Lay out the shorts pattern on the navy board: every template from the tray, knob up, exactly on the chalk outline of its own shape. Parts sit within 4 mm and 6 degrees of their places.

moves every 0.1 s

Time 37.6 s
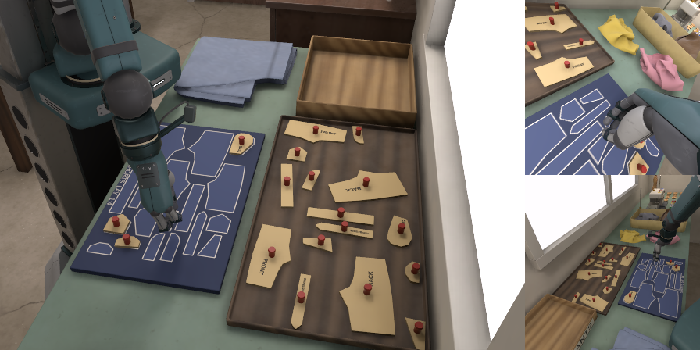C542 R462668412510593536512535407004t516539622i523558624m506560624e418546474

R567501501495486497500t499492502
R567500501496487497500
R567500501496488497500
R567500501496488496500
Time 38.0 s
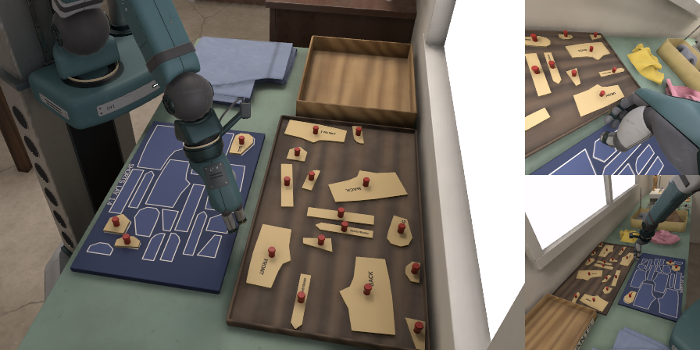C542 R489668412507594533531529409016t515532624i523562625m506562625e430551470

R567500501496489496500
R567501500496490496500
R566501500496491496500
R565501500496492496500
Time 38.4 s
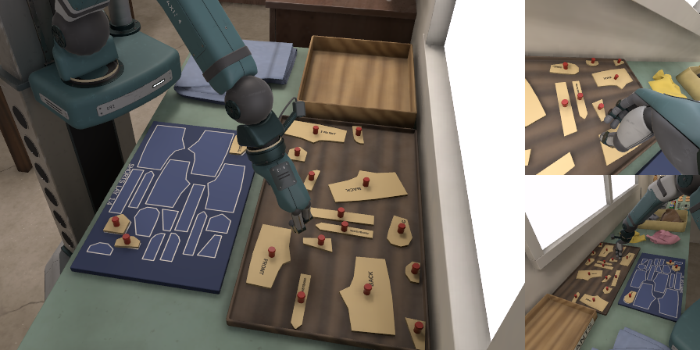C542 R516668411507596529545523414016t515531624i523563625m506562625e442558467

R565500501496492496500
R565500500497493496500
R565501500497493495500
R561501500497494495500
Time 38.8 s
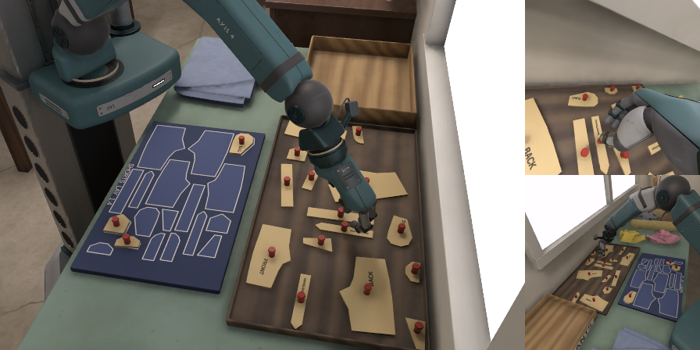C542 R543669411509596525555517418016t515531624i523563625m506562625e455570465

R555501500497495496500
R544501500498496496500
R532502500498497497500
R519501499
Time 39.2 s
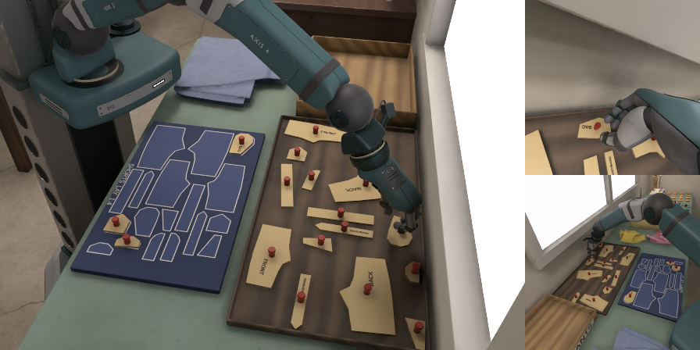C542 R560669411511597523560512421016t515531624i523563625m506562625e464581464

R510501500
R504500500
R501500500499500499500
hold
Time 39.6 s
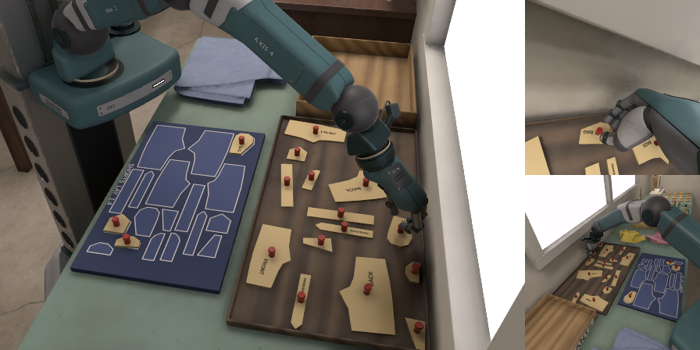C542 R561669410512597523560511421016t515531624i523563625m506562625e466583463

R500500500500500500500
hold
hold
R503506502500499500500
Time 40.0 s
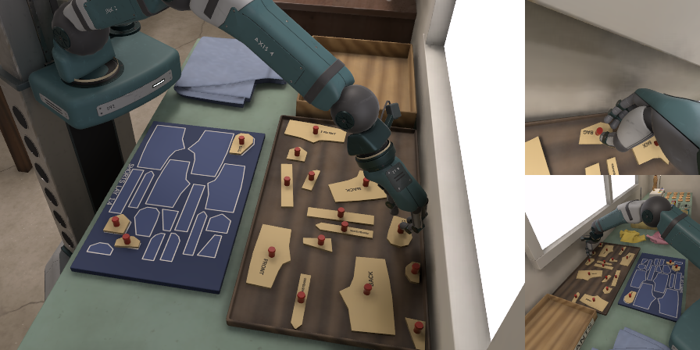C542 R562669410512597523560511421016t515531624i523563625m506562625e466583463

R506512504
R505516503
R501515501
R499512500
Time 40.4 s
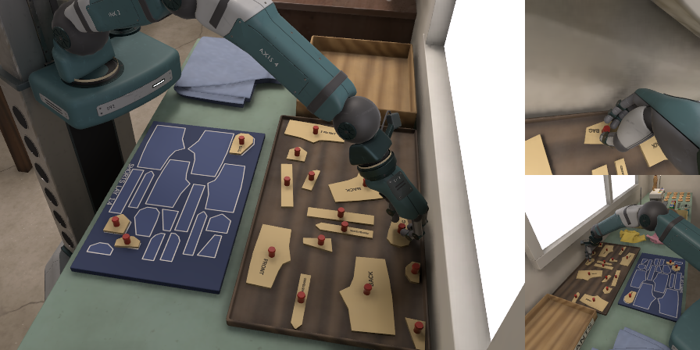C542 R563676412511597523561511422016t515531624i523563625m506562625e468587463

R500508500
hold
R500501500
Rt500505500i500495500m500496501
hold
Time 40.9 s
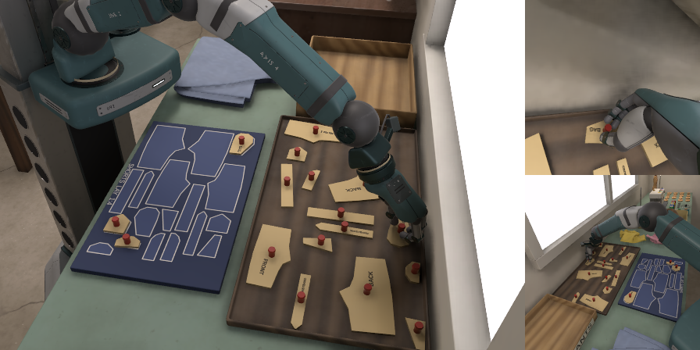C542 R563677412512597523561511422014t515532624i524562626m506561625e468588463

Ri500495500m500496501
Rt500499500i500495500m500495500
Ri500499500m500495500
Rm500495500
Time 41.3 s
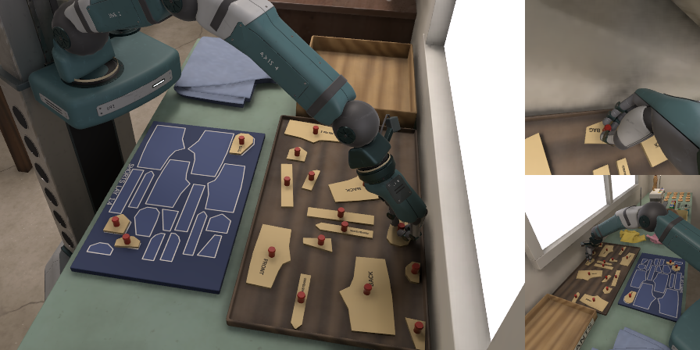C542 R563677411512597523561511422008t515533625i524557626m506555625e468588463

Rt500503499i500498499m500501500
hold
hold
hold
R500497500
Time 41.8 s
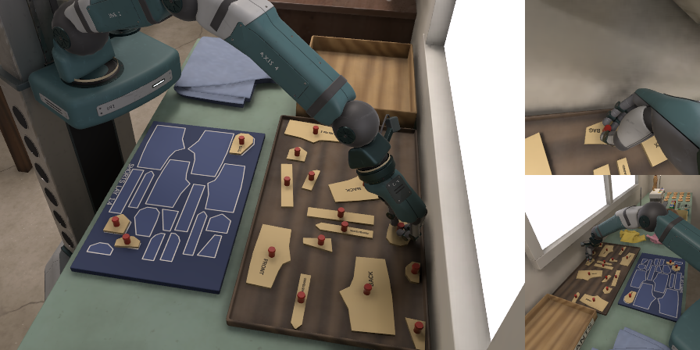C542 R563677412512597523561511422007t515533624i524556625m506555625e468588463

R500491500
R499481501
R497473501
R489470501503505499500
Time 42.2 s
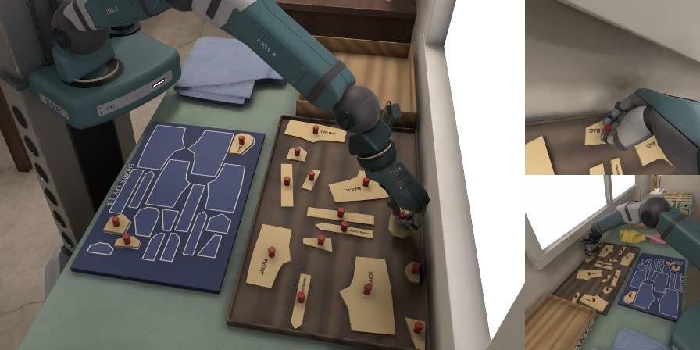C542 R562669412512597523561511421007t514534624i524556625m506556625e466584464

R478471500506511499500
R465480500510517499500
R455491500513523499500
R449497500515527500500
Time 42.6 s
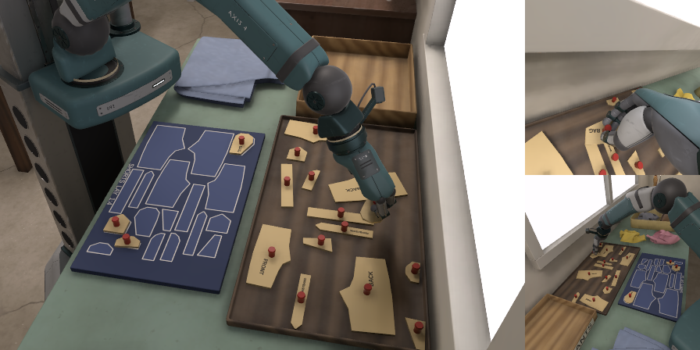C542 R547662412522592533537523410007t514534624i524556625m506556625e458571466

R446498500516529501500
R445498500516530503500
R444499500517531505500
R444500500517532507500
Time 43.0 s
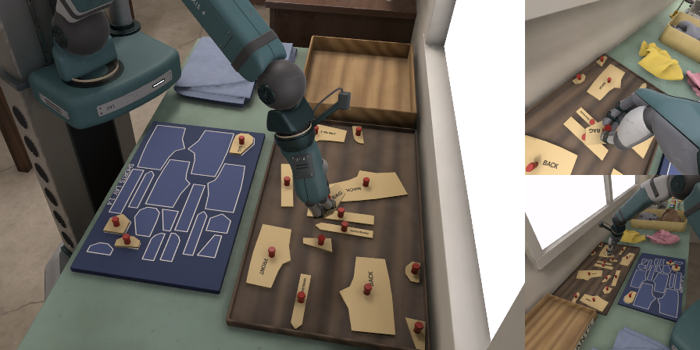C542 R524661413535584541494546411007t514534624i524556625m506556625e447561468

R445501500517532508500
R445501500517533510500
R444501500517533511500
R444502501516534513500
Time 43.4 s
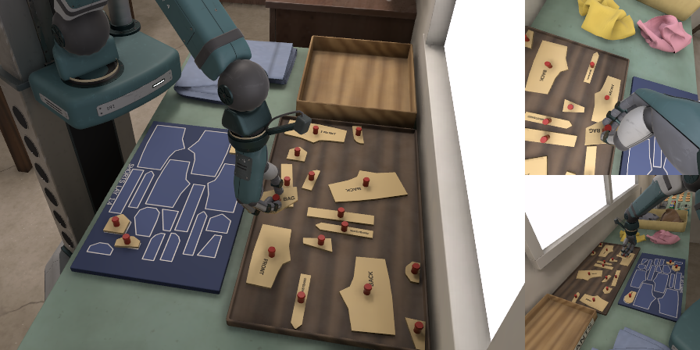C542 R501661414544580541449560438007t514534624i524556625m506556625e439556468

R445503502516534514500
R446503502515535515500
R447503502513535516500
R448502503512535516500
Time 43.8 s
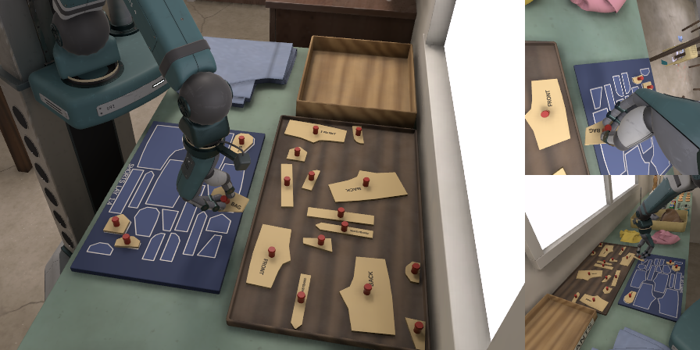C542 R478662414546582533417553485007t514534624i524556625m506556625e433555465

R448502504511535517500
R449502504509535517500
R450502504508534517500
R453501504506533516500
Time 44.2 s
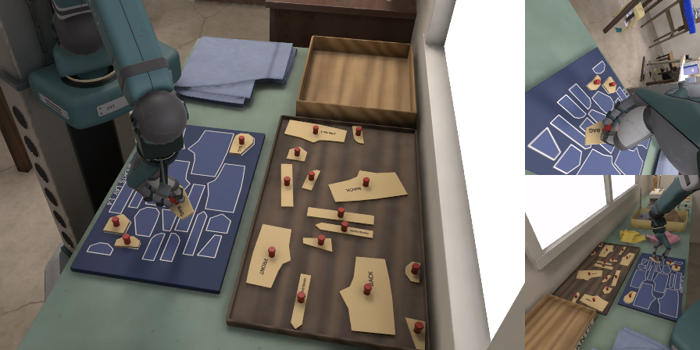C542 R456663415540589521412531536007t514534624i524556625m506556625e427554461

R458501504504530515500
R467501503503523512500
R477503503502517509500
R487503502501510506500
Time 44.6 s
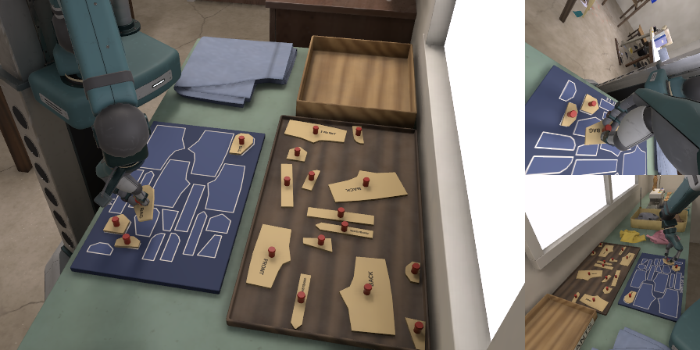C542 R442664416532594513424517563007t514534624i524556625m506556625e422554459

R494502501501505503500
hold
hold
R501500500
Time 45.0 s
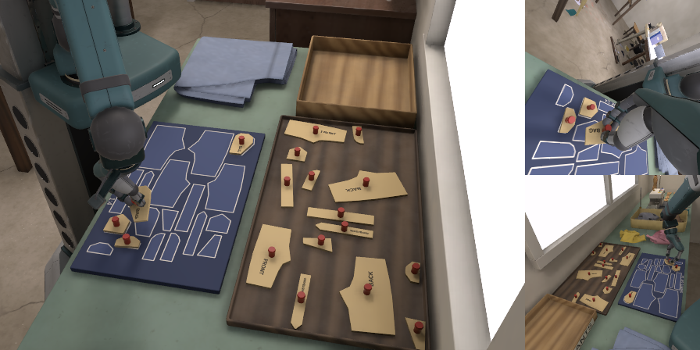C542 R441664416531594513425515565007t514534624i524556625m506556625e422555458

hold
R500501500499501500500
R500506501497504502500
R501511503494507503500
R502514504493509504500
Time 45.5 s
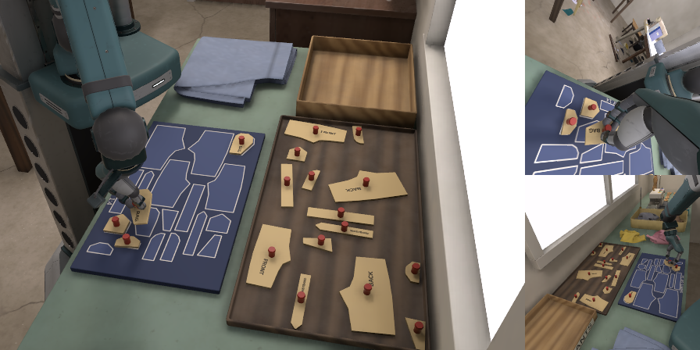C542 R441667416529595507429517568007t514534624i524556625m506556625e422554459

R501514504494509504500
R500514502496506502500
R500512500
R500508500500500500500
